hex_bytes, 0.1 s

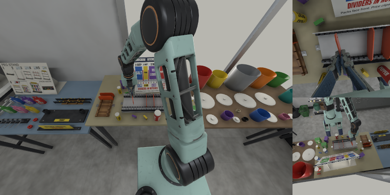R -106 561 477, 1 100 0, 99 -1 17, 2. Base. Camera 1476, 0 78 62, 100 0 0

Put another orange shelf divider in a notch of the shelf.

80086382581480F89EFFF800800800
